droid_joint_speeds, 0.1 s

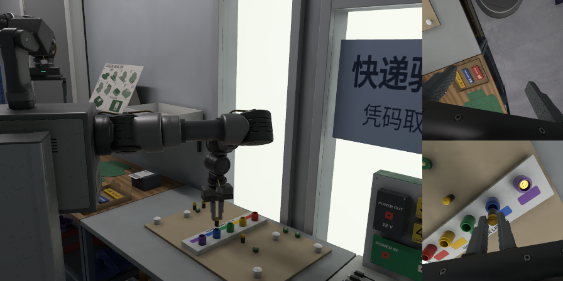R joints 66 98 -90 120 -67 -9 105, 252 -567 119, 0 0 -100, -10 99 0, 15. L joints 159 -5 -137 92 -28 66 -164, 456 28 540, 0 0 -100, 0 100 0, 110. Torso joints 806. Base. Camera -973 -304 737, 95 -19 -25, -19 -98 0

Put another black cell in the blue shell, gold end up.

[-0.04, -0.03, -0.06, -0.03, 0.09, -0.04, -0.02, 0.91, 0.00, 0.00, 0.00, -0.01, 0.00, 0.00, 0.00, 0.00, -0.001, 0.000, 0.000, 0.00]
